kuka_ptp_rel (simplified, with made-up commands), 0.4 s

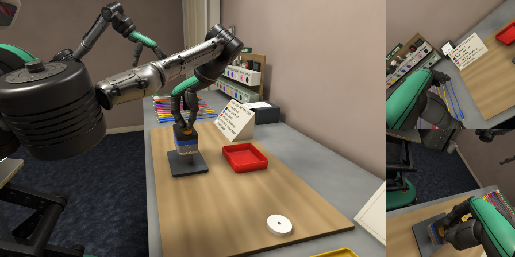R joints 105 14 -79 53 122 -98 -83, 562 -14 958, 0 0 -100, -60 80 0, 10, tips 13 36 124, 23 58 125, 7 63 128, -10 40 66, -21 39 60. L joints 98 78 -50 116 82 -91 35, 490 326 1067, 0 0 -100, -100 0 0, 96, tips 15 12 123, 21 -106 124, 4 -106 125, -12 -107 122, -28 -104 102. Torso joints 167. Camera 472 -537 1165, 19 90 -39, 98 -22 -3

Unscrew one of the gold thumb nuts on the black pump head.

R: PTP_REL {A1 2.33, A2 16.64, A3 -4.79, A4 28.77, A5 -11.86, A6 29.11, A7 49.72}
R: GRIP(7.1)
R: SET_thumb({thumb_x 1.2, thumb_y -0.3, thumb_z -0.8})
R: SET_middle({middle_x -0.9, middle_y -7.4, middle_z -2.5})
L: PTP_REL {A1 -0.14, A2 0.21, A3 -0.02, A4 -0.17, A5 0.10, A6 0.26, A7 -0.26}
